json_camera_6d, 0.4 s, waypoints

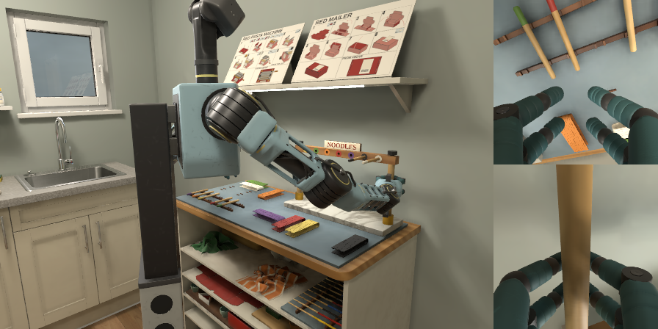R 515 65 1169, 47 -18 86, -88 -8 47, 5, tips 19 -11 131, 19 11 131, -19 10 131, -19 -11 131. L -77 46 1521, 21 95 25, -34 -16 93, 23, tips 19 20 131, 19 -20 131, -19 -20 131, -19 19 131. Base. Camera 1368, -2 -98 -20
{"right": {"position": [0.515, 0.065, 1.169], "rotation": [0.018, 0.980, 0.199, -0.880, -0.079, 0.468], "gripper": 0.005, "thumb": [0.019, -0.011, 0.131], "index": [0.019, 0.011, 0.131], "middle": [-0.019, 0.010, 0.131], "ring": [-0.019, -0.011, 0.131]}, "left": {"position": [-0.077, 0.046, 1.521], "rotation": [-0.915, 0.282, -0.288, -0.342, -0.165, 0.925], "gripper": 0.023, "thumb": [0.019, 0.020, 0.131], "index": [0.019, -0.020, 0.131], "middle": [-0.019, -0.020, 0.131], "ring": [-0.019, 0.019, 0.131]}, "base": [0.000, 0.000, 0.000]}

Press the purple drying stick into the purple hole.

{"right": {"position": [0.515, 0.065, 1.169], "rotation": [0.017, 0.980, 0.200, -0.880, -0.080, 0.468], "gripper": 0.005, "thumb": [0.019, -0.010, 0.131], "index": [0.019, 0.011, 0.131], "middle": [-0.019, 0.010, 0.132], "ring": [-0.019, -0.011, 0.131]}, "left": {"position": [-0.216, 0.088, 1.601], "rotation": [-0.827, 0.174, -0.535, -0.559, -0.157, 0.814], "gripper": 0.024, "thumb": [0.019, 0.020, 0.131], "index": [0.019, -0.020, 0.131], "middle": [-0.019, -0.020, 0.131], "ring": [-0.019, 0.019, 0.131]}, "base": [0.000, 0.000, 0.000]}
